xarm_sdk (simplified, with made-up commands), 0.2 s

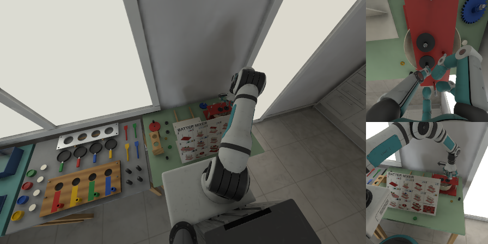R 605 -393 967, 0 0 -100, 51 -86 -1, 20, tips 0 3 145, 25 -8 109, 15 21 110, -15 20 111, -25 -8 109. Base. Camera 12 164 1795, 54 -16 -83, -28 -96 0
arm.set_servo_cartesian([605.0, -393.2, 967.2, -179.7, 0.1, 30.8])
arm.set_gripper_position(107)
arm.move_thumb(0.0, 3.1, 145.1)
arm.move_index(25.0, -8.1, 109.0)
arm.move_middle(15.3, 21.0, 109.5)
arm.move_ring(-14.8, 19.9, 111.1)
arm.move_little(-25.0, -8.0, 109.3)
base.move(0.0, 0.0, 0.0)

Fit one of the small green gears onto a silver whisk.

arm.set_servo_cartesian([605.4, -392.8, 968.9, -179.7, 0.1, 30.8])
arm.move_thumb(0.0, 0.0, 146.8)
arm.move_index(25.8, -8.3, 108.7)
arm.move_middle(15.8, 21.9, 108.9)
arm.move_ring(-15.8, 21.9, 108.1)
arm.move_little(-26.0, -8.5, 108.2)
base.move(0.1, -0.2, 0.0)
